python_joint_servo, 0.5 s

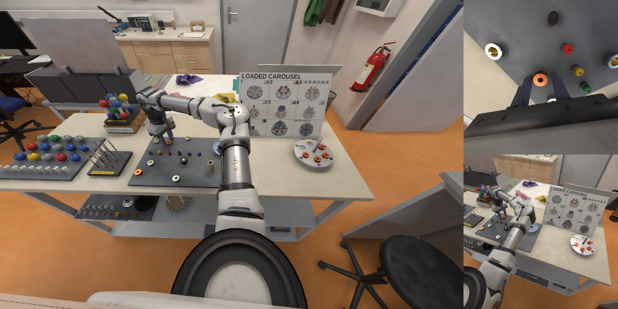R joints 1 97 -97 72 -81 86 -2, 755 353 31, 0 0 -100, -95 31 0, 40. Torso joints 617. Base. Camera 248 6 546, 66 5 -75, 8 -100 0
arm.servo_j([0.019, 1.692, -1.693, 1.249, -1.417, 1.499, -0.042])
arm.gripper.move(0.040)
torso.move(0.617)
base.move(0.000, 0.000, 0.000)

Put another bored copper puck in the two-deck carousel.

arm.servo_j([0.019, 1.695, -1.691, 1.249, -1.415, 1.502, -0.038])
arm.gripper.move(0.000)
